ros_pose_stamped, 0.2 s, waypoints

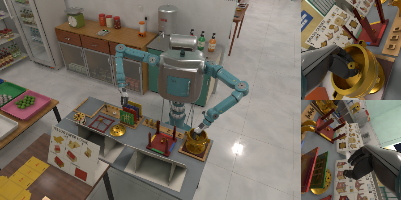R 432 -394 247, 38 -13 -92, 68 71 18, 28, tips 15 25 124, 20 68 125, 4 68 125. L 502 227 129, 0 1 -100, -76 65 0, 24, tips 16 -29 124, 21 -67 125, 4 -68 125. Base. Camera 1635 197 1404, -73 -22 -64, -28 96 -1
right_pose: {position: {x: 0.4321, y: -0.3943, z: 0.2471}, orientation: {x: 0.378, y: 0.903, z: 0.015, w: 0.204}}
right_gripper: {position: 0.0277}
right_thumb: {thumb_x: 0.0149, thumb_y: 0.0253, thumb_z: 0.1240}
right_index: {index_x: 0.0205, index_y: 0.0679, index_z: 0.1249}
right_middle: {middle_x: 0.0038, middle_y: 0.0680, middle_z: 0.1254}
left_pose: {position: {x: 0.5015, y: 0.2272, z: 0.1285}, orientation: {x: -0.419, y: 0.908, z: 0.003, w: 0.001}}
left_gripper: {position: 0.0243}
left_thumb: {thumb_x: 0.0156, thumb_y: -0.0285, thumb_z: 0.1239}
left_index: {index_x: 0.0209, index_y: -0.0673, index_z: 0.1252}
left_middle: {middle_x: 0.0040, middle_y: -0.0684, middle_z: 0.1252}
base: {forward: 0.0000, left: 0.0000, turn_left: 0.000}

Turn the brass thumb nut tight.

right_pose: {position: {x: 0.4317, y: -0.3939, z: 0.2475}, orientation: {x: 0.378, y: 0.903, z: 0.015, w: 0.204}}
right_gripper: {position: 0.0280}
right_thumb: {thumb_x: 0.0149, thumb_y: 0.0254, thumb_z: 0.1240}
left_pose: {position: {x: 0.5028, y: 0.2293, z: 0.1285}, orientation: {x: -0.321, y: 0.947, z: 0.003, w: 0.002}}
left_gripper: {position: 0.0095}
left_thumb: {thumb_x: 0.0156, thumb_y: -0.0423, thumb_z: 0.1198}
left_index: {index_x: 0.0207, index_y: -0.0559, index_z: 0.1222}
left_middle: {middle_x: 0.0046, middle_y: -0.0622, middle_z: 0.1232}
base: {forward: -0.0001, left: -0.0002, turn_left: 0.000}
